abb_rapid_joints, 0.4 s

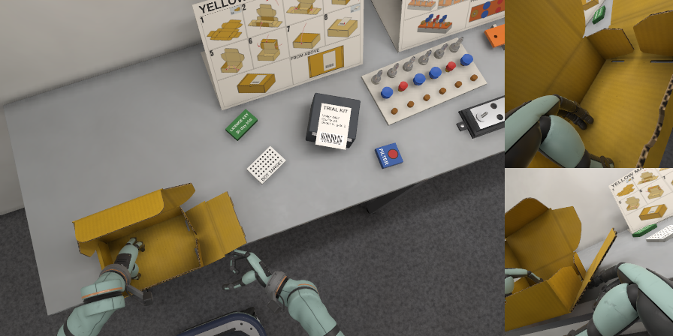R joints -19 26 -7 121 94 -34 22, 351 -163 874, 21 94 -26, 98 -21 4, 43, tips 13 -2 105, 16 79 106, 5 28 71. L joints 37 19 -39 111 56 -112 74, 439 28 868, -10 0 -100, -94 33 9, 51, tips 13 -8 105, 18 -71 105, 3 -72 105. Torso joints 261. Base. Camera 281 -213 1932, 26 -9 -96, -34 -94 0
T_ROB_R: MoveAbsJ [-18.6,26.2,-6.9,121.3,93.7,-33.7,22.4], vmax, fine, tool0;
T_ROB_R: g_MoveTo 42.9;
T_ROB_R: Set_thumb [12.9,-2.2,104.5];
T_ROB_R: Set_index [16.1,78.7,106.0];
T_ROB_R: Set_middle [4.6,28.0,71.2];
T_ROB_L: MoveAbsJ [37.1,18.7,-39.0,110.8,55.5,-111.6,74.0], vmax, fine, tool0;
T_ROB_L: g_MoveTo 50.8;
T_ROB_L: Set_thumb [12.8,-7.9,104.8];
T_ROB_L: Set_index [18.0,-70.6,105.3];
T_ROB_L: Set_middle [3.5,-72.1,104.9];
Set_torso [261.1];
Set_base [0.0,0.0,0.0];

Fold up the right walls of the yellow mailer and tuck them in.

T_ROB_R: MoveAbsJ [-1.5,35.0,-10.6,114.0,102.6,-42.6,30.9], vmax, fine, tool0;
T_ROB_R: g_MoveTo 43.6;
T_ROB_R: Set_thumb [12.5,-2.3,104.9];
T_ROB_R: Set_index [18.2,80.2,105.0];
T_ROB_R: Set_middle [4.6,27.9,72.1];
T_ROB_L: MoveAbsJ [36.9,18.6,-39.1,109.0,56.6,-110.7,73.2], vmax, fine, tool0;
T_ROB_L: g_MoveTo 57.4;
T_ROB_L: Set_thumb [12.1,-7.8,104.8];
T_ROB_L: Set_middle [4.2,-83.9,108.9];
Set_base [-0.1,0.0,0.0];
